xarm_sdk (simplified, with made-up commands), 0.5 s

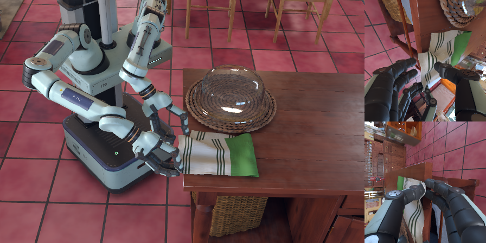R 860 -329 888, 72 41 -55, -39 -42 -82, 0, tips 0 -10 177, 15 8 179, -15 9 179. L 756 -234 915, 63 21 -75, 53 58 61, 41, tips 0 33 177, 15 -31 178, -15 -30 178. Camera 1575 -1018 2022, -52 52 -68, 67 74 4
right.set_servo_cartesian([859.5, -329.3, 888.0, -124.0, -8.3, -54.6])
right.set_gripper_position(0)
right.move_thumb(0.0, -9.5, 177.2)
right.move_index(15.2, 8.2, 178.5)
right.move_middle(-15.2, 8.7, 178.7)
left.set_servo_cartesian([755.9, -233.7, 914.8, 140.5, 15.0, 125.7])
left.set_gripper_position(226)
left.move_thumb(0.0, 32.5, 176.5)
left.move_index(15.2, -30.7, 178.0)
left.move_middle(-15.2, -30.5, 178.0)

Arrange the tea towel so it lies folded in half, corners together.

right.set_servo_cartesian([859.5, -329.3, 888.1, -124.0, -8.3, -54.6])
right.move_thumb(0.0, -2.0, 173.9)
right.move_index(15.2, 2.7, 176.3)
right.move_middle(-15.2, 2.3, 176.3)
left.set_servo_cartesian([755.1, -232.4, 891.5, 140.5, 15.0, 125.7])
left.set_gripper_position(228)
left.move_thumb(0.0, 33.2, 176.8)
left.move_index(15.2, -31.1, 178.0)
left.move_middle(-15.2, -30.9, 178.0)
